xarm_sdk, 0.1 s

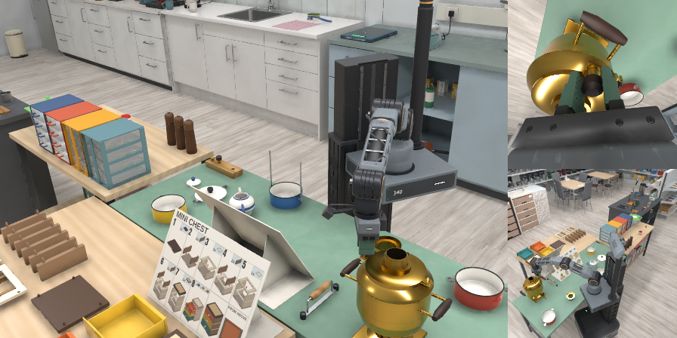R 547 -379 1001, 0 0 -100, -93 38 0, 27. Base. Camera 1542 -962 1816, -86 25 -45, 31 95 -6
arm.set_servo_cartesian([546.8, -379.2, 1001.1, 180.0, 0.1, -112.2])
arm.set_gripper_position(242)
base.move(0.0, 0.0, 0.0)

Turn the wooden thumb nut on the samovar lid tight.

arm.set_servo_cartesian([547.8, -378.9, 1001.1, 180.0, 0.1, -113.2])
arm.set_gripper_position(350)
base.move(0.1, 0.0, 0.0)
